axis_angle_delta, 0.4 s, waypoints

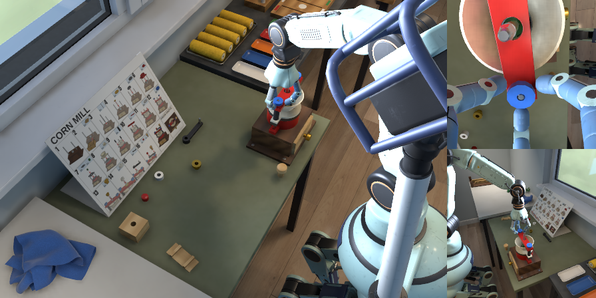R 357 -148 224, 1 -2 -100, -79 61 -2, 36, tips 0 -26 146, 22 13 146, -23 13 146. Base. Camera 20 762 1190, 31 -54 -78, -86 -50 0

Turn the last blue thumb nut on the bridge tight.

position: 0.0 0.0 0.0; rotation: 0.04 -0.12 -0.99 0.3; gripper: 2.8; thumb: 0.0 0.5 -0.2; index: -0.6 -0.3 -0.2; middle: 0.6 -0.4 -0.2
base: 0.0 0.0 0.0
